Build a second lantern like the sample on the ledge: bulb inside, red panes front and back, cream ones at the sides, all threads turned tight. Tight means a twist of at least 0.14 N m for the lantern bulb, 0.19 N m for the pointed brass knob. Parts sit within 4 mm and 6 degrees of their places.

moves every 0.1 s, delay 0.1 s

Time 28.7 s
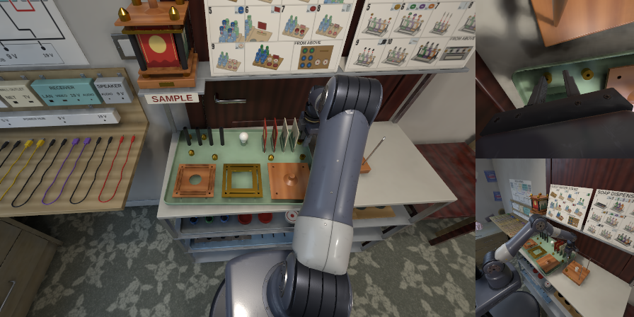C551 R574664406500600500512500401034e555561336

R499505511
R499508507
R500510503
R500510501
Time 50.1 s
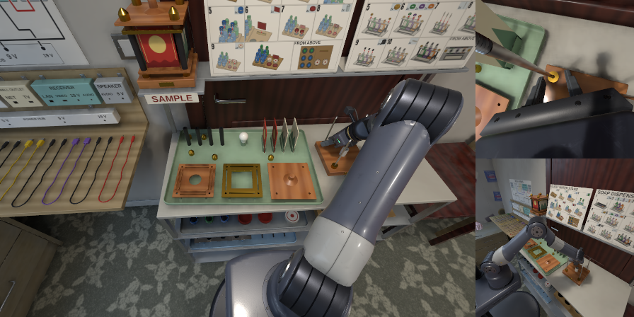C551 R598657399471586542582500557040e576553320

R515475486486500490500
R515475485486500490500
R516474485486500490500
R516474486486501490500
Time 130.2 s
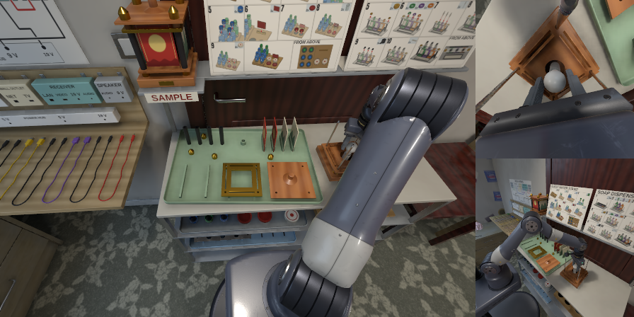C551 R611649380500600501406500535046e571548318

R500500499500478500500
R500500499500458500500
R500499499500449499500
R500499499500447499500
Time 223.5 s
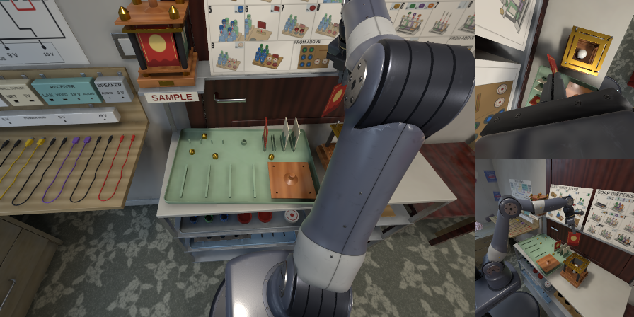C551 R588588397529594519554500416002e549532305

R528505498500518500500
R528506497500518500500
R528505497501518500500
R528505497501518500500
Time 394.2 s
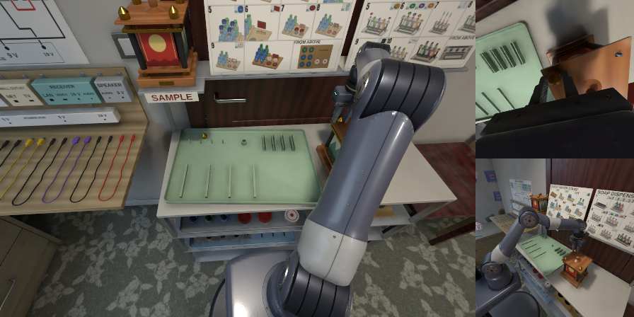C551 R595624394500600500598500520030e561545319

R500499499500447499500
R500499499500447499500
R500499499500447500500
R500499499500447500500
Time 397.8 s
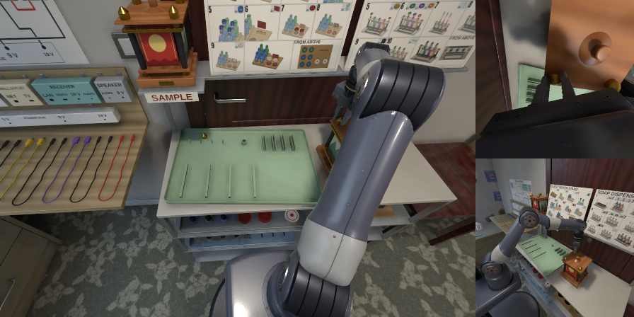C551 R595625394500600500533500406023e561545319

R500499499501550500500
R500499499500531500500
hold
hold
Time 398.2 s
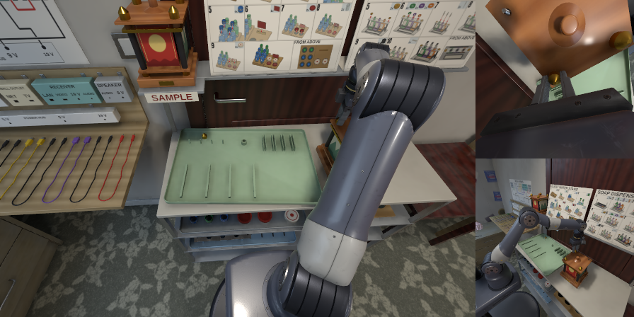C551 R595625394500600500476500403023e561545319

hold
R500499499500500500510
R500499499500500500507
hold
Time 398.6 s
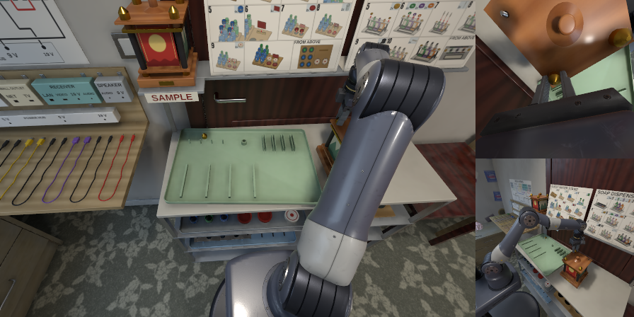C551 R595624394500600500476500403031e561545319

hold
R500499499500488500500
R500499499500467500500
R500499499500452500500
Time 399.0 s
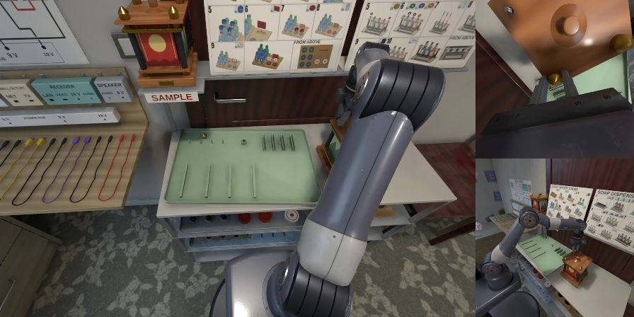C551 R595624394500600500499500400030e561545319

R500500499500448500500
R500500499500448500500
R500499499500447500500
R500499499500447500500
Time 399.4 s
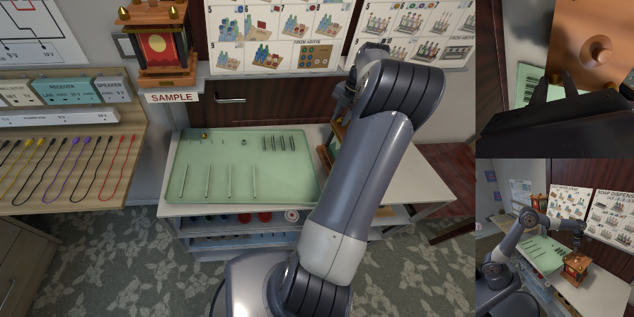C551 R595624394500600500570500428030e561545319

R499499499500447500500
R499500499500447500500
R500499499500447500500
R500499499500447500500
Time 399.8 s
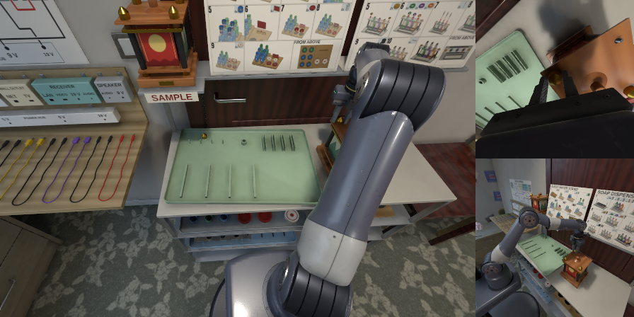C551 R595624394500600500600500499030e561545319

R500499499500446500500
R500500499500447500500
R500500500500447499500
R500499499501447499500
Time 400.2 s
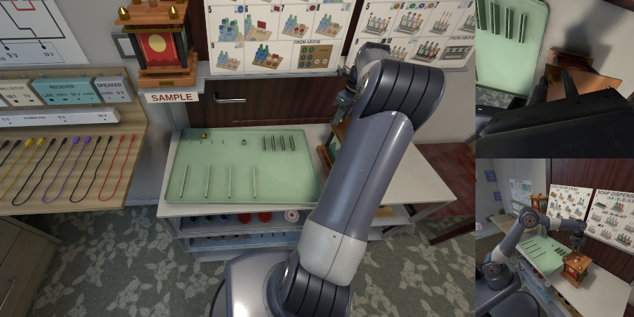C551 R595625394500600500570500571030e561545319

R500499499500447500500
R500499499500447500500
R500500499500447500500
R500499499500447500500
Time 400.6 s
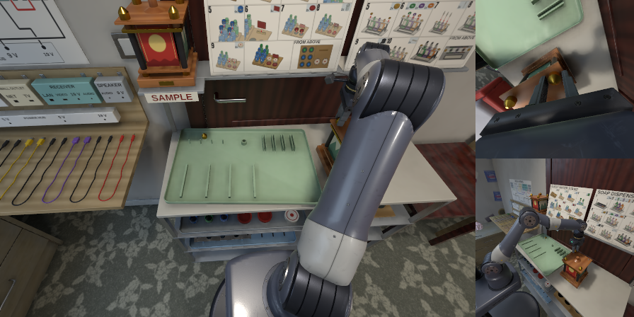C551 R595625394500600500498500600030e561545319

R500499499500447500500
R500499499501459500500
R500499499501481500500
hold
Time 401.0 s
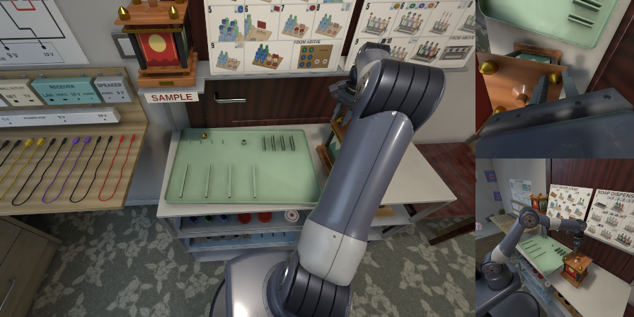C551 R595624394499600500444499583030e561545319

hold
R499499499500500500487
hold
hold
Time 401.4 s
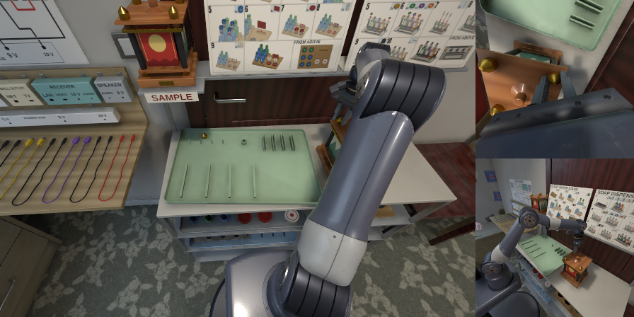C551 R595624394500600500444499583024e561545319

hold
R500499499500504500500
R500499499500522500493
R500499499500542500504
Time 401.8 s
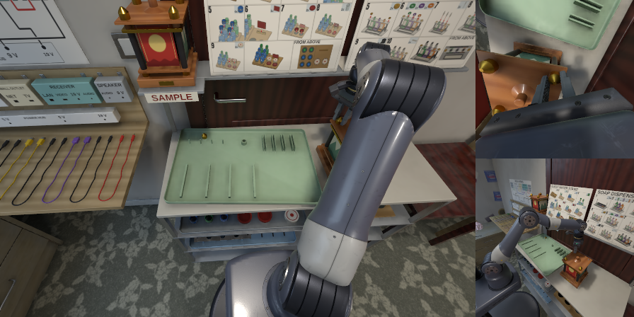C551 R595624394500600500456499590024e561545319

R500499499500551500500
R500499499500553500500
R500499499500554500500
R500499499500553500500
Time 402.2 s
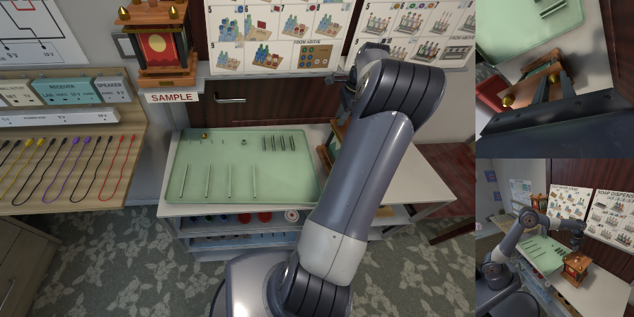C551 R595624394500600500532500595024e561545319

R500499499500553501500
R500499499500553501500
R500499499500553500500
R500499499500553500500
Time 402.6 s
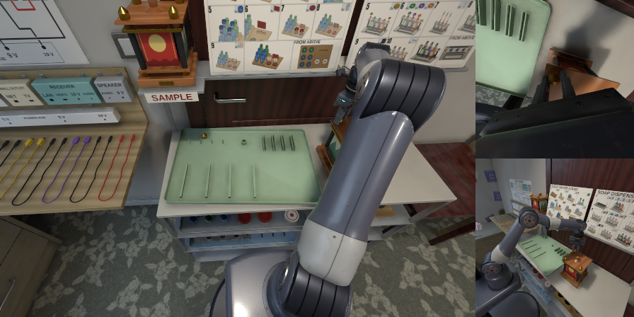C551 R595625394500600500590500544024e561545319

R500499499500553500500
R500499499500553501500
R500499499500553501500
R500499499500553500500
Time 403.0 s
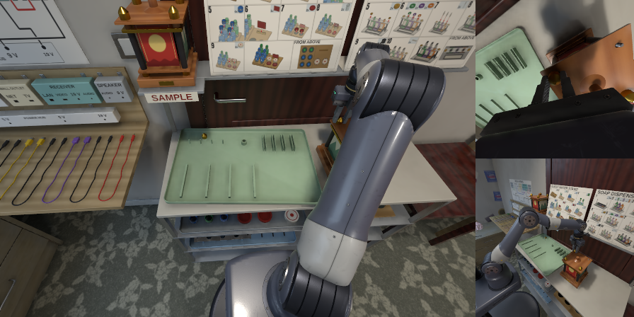C551 R595625394500600500594500466024e561545319

R500499499500553500500
R500499499500553500500
R500499499500553500500
R500499499500553500500
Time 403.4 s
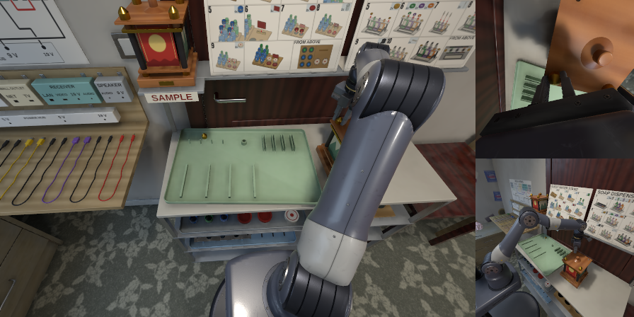C551 R595625394500600500542500409024e561545319

R500499499500553500500
R500499499500549500500
R500499499500531500500
hold
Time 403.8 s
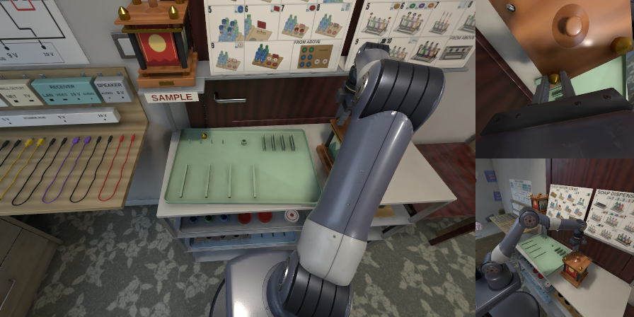C551 R595625394500600500478500403024e561545319

hold
hold
R500499499500500500510
R500499499500500500507
hold
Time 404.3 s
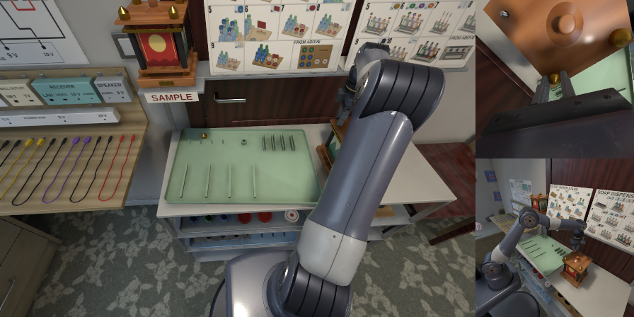C551 R595625394500600500476500403030e561545319

hold
R500500499501488500500
R500500499501467500500
R500499499500452500500
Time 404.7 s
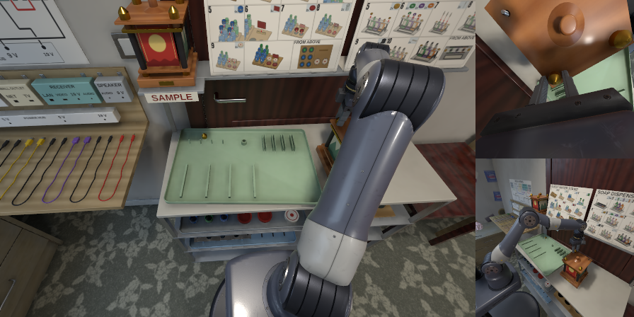C551 R595625394500600500489500401031e561545319

R500499499500448500500
R500499499500447500500
R500499499500447499500
R499500499500446499500
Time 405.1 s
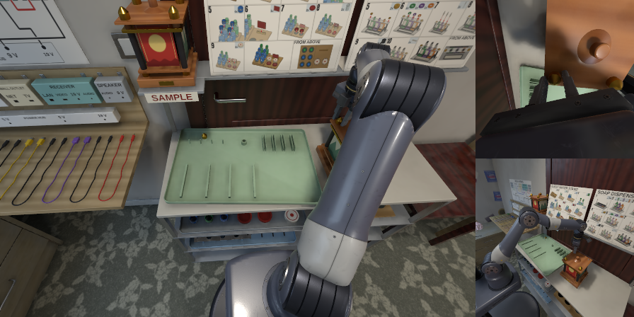C551 R595624394500600500562501422031e561545319

R499500499500446500500
R500499499500448500500
R500499499500447500500
R500499499500447500500
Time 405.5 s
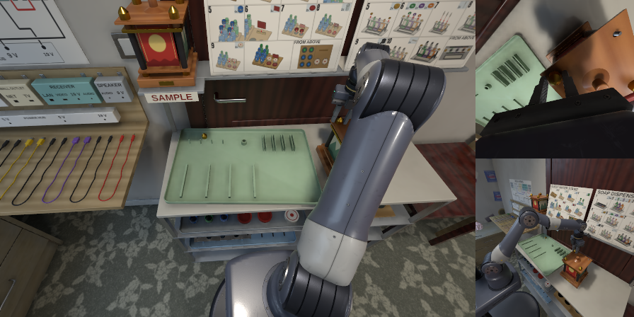C551 R595625394500600500599500490031e561545319

R500499499500447499500
R500499499500447499500
R500499499500447500500
R500500499500447500500
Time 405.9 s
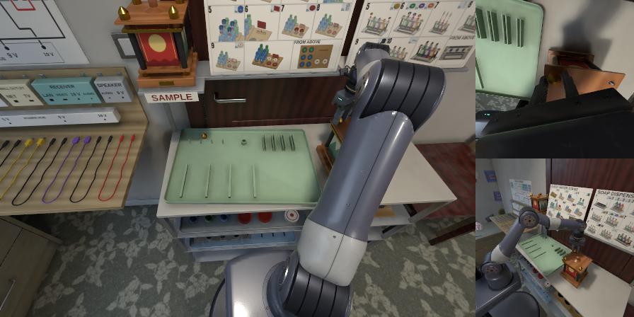C551 R595624394500600500577500564031e561545319

R500500499500447500500
R500499499500446500500
R500499499500447500500
R500499499501447500500
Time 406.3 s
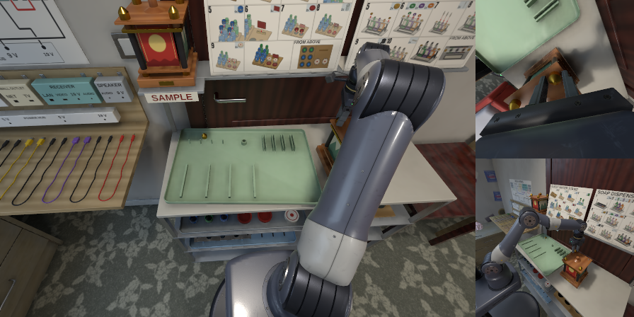C551 R595625394499600500508500600031e561545319

R500499500501447499500
R500499499500459499500
R499499499500479500500
hold
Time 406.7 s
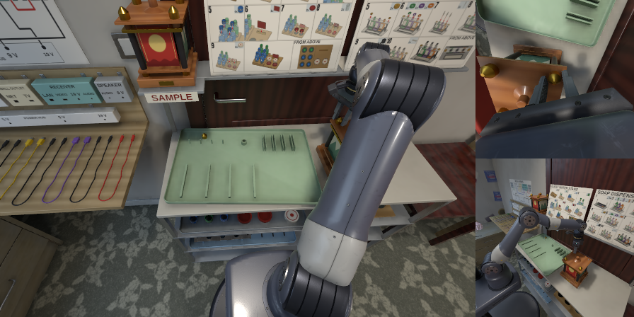C551 R595625394500600500445500583031e561545319

hold
R500500499
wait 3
R500500499
hold
hold
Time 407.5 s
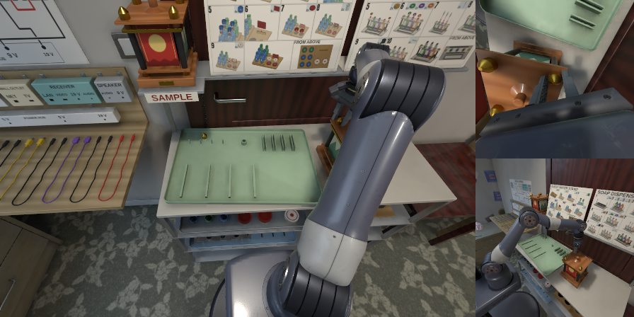C551 R595625394500600500444500583031e561545319

hold
R500499499500500500487
hold
hold
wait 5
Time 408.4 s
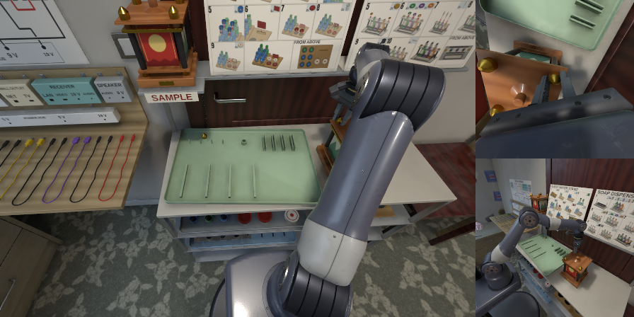C551 R595625394500600500444500583024e561545319

R500499499500512500500
R500499499500533500493
R500499499500548500504
R500499499500552500500
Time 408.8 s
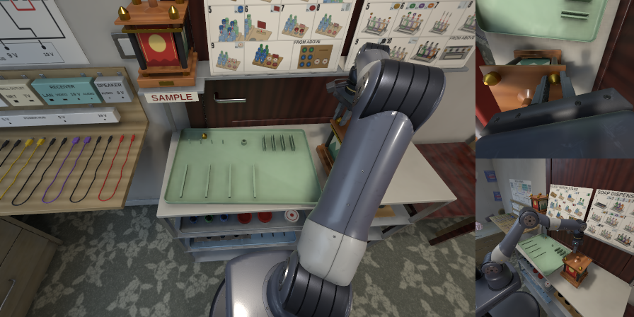C551 R595625394500600500482500598024e561545319

R500499499500553500500
R500499499500553500500
R500499499500554500500
R500499499500553500500
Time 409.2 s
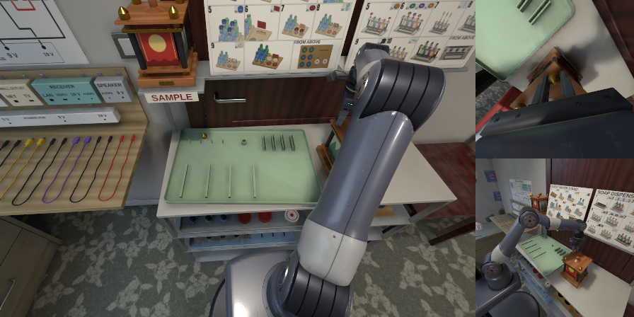C551 R595625394500600500558500581024e561545319

R500499499500553501500
R500499499500552501500
R500499499500554500500
R500499499500553500500
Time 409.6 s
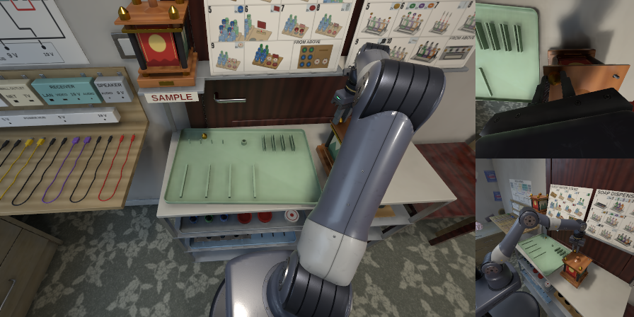C551 R595625394500600500599500515024e561545319

R500499499500553500500
R500499499500553500500
R500499499500552500500
R500499499500553500500
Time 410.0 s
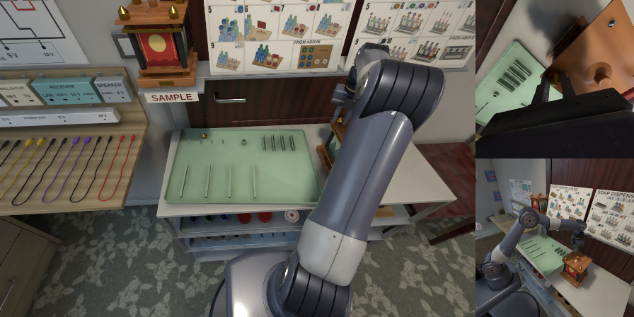C551 R595625394500600500580500440024e561545319

R500499499501553500500
R500499499501553500500
R500499499500553501500
R500499499500554501500
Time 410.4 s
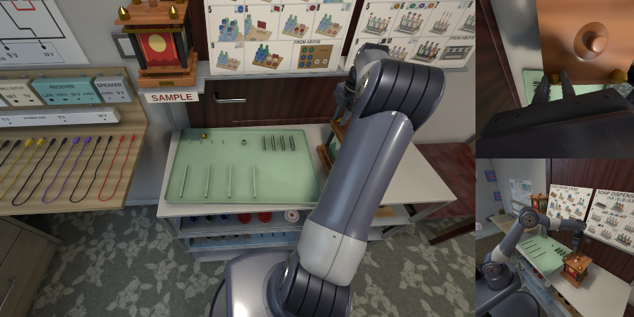C551 R595625394500600500514500401024e561545319

R500499499500542500500
R500499499500520500500
hold
hold
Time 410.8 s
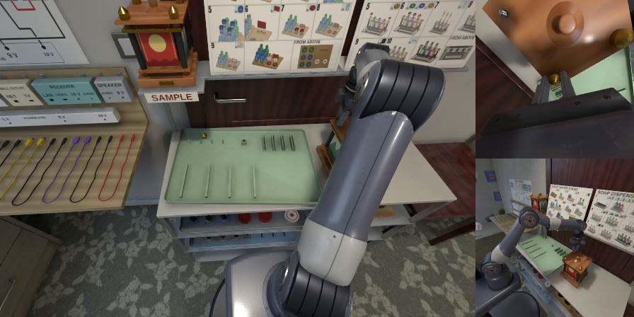C551 R595625394500600500476500403024e561545319

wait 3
R500498499
hold
hold
R500498499500500500510
R500498499500500500507
hold
hold
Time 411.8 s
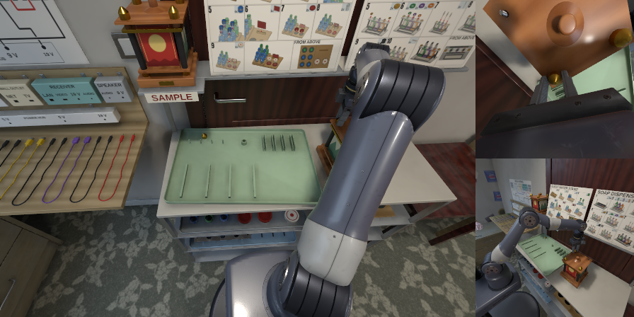C551 R595625394500600500476500403031e561545319

R500500499500489500500
R500500499500467500500
R500500499501452500500
R500499499501448500500
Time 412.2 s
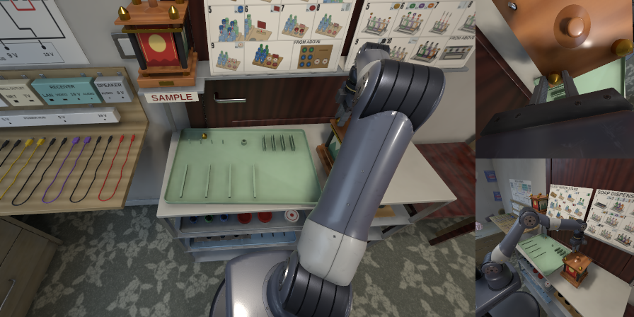C551 R595625394500600500508500400031e561545319

R500499499500448499500
R500499499500447499500
R500499499500446500500
R500499499500447500500
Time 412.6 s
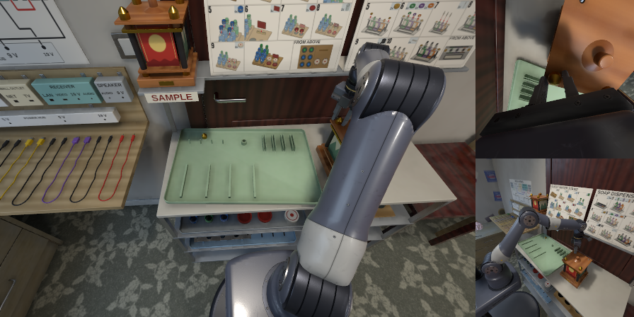C551 R595625394500600500576500435031e561545319

R500500499500447500500
R500500499500447500500
R500499499500447499500
R500499499500447499500
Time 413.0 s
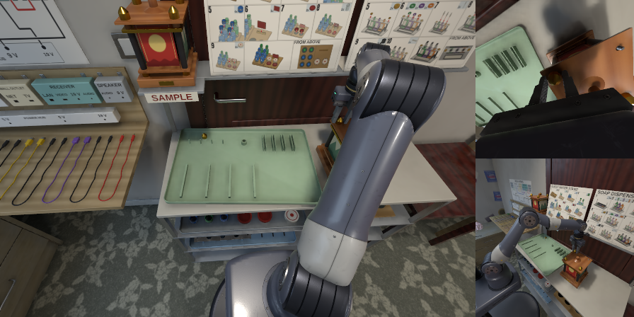C551 R595625394499600500599501510031e561545319

R499499499500447500500
R500500499500447500500
R500499499500447500500
R500499499500447500500
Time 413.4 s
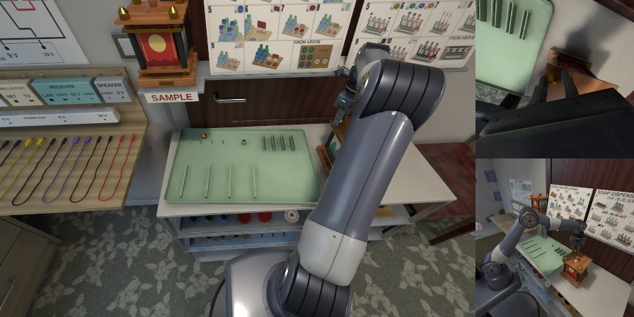C551 R595625394500600500563500578031e561545319

R500499499500447500500
R500499499501447499500
R500499499501447499500
R499499499500447500500
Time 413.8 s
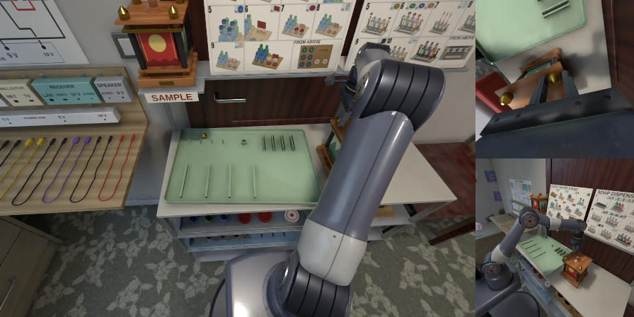C551 R595625394500600500488500599031e561545319

R500500499500459500500
R500500499500480500500
hold
hold
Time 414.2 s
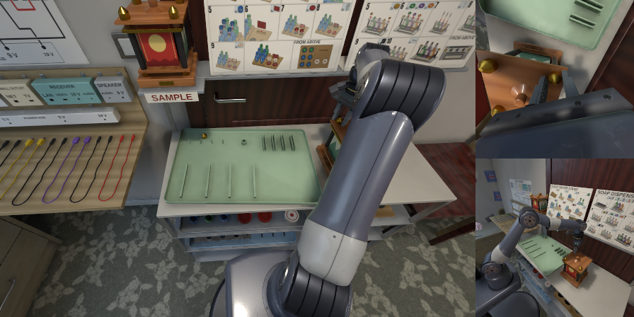C551 R595625394500600500444500583031e561545319

R500499499500500500487
hold
hold
hold
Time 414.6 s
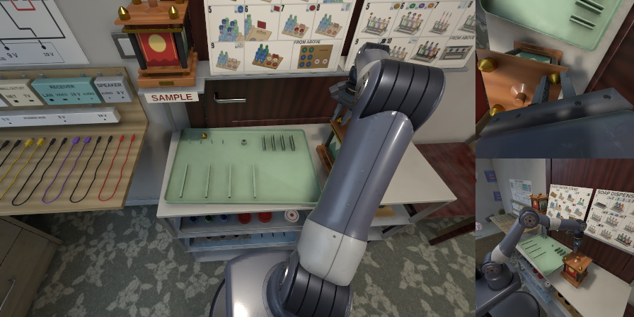C551 R595625394500600500444500583024e561545319

R500499499500504500493
R500499499500522500504
R500499499500542500500
R500499499500551500500
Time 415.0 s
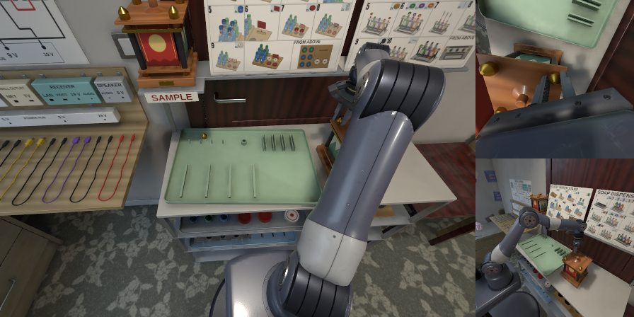C551 R595625394500600500464500593024e561545319

R500499499500553500500
R500499499500553500500
R500499499500553500500
R500499499500553500500
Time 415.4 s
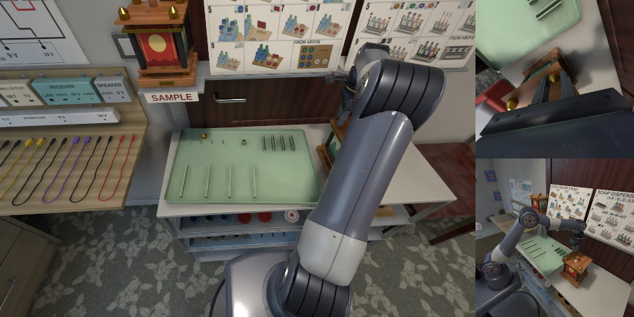C551 R595625394500600500541500591024e561545319

R500499499500553500500
R500499499500552500500
R500499499500553500500
R500499499500554500500
